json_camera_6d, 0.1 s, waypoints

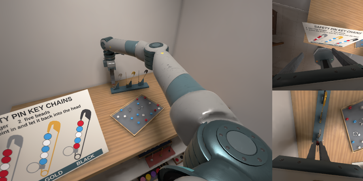R -162 -65 899, 0 80 60, 28 58 -77, 14. L -403 92 258, 0 80 60, 67 -44 59, 128. Base. Head -48 37. Camera 1402, 0 -80 -60
{"right": {"position": [-0.162, -0.065, 0.899], "rotation": [0.961, -0.166, 0.220, 0.275, 0.579, -0.768], "gripper": 0.014}, "left": {"position": [-0.403, 0.092, 0.258], "rotation": [-0.740, -0.406, 0.537, 0.673, -0.443, 0.592], "gripper": 0.128}, "base": [0.000, 0.000, 0.000], "head": [-0.831, 0.643]}

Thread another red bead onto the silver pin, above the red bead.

{"right": {"position": [-0.162, -0.065, 0.899], "rotation": [0.961, -0.166, 0.219, 0.275, 0.579, -0.768], "gripper": 0.011}, "left": {"position": [-0.403, 0.092, 0.258], "rotation": [-0.740, -0.407, 0.536, 0.673, -0.444, 0.591], "gripper": 0.128}, "base": [0.000, 0.000, 0.000], "head": [-0.830, 0.643]}
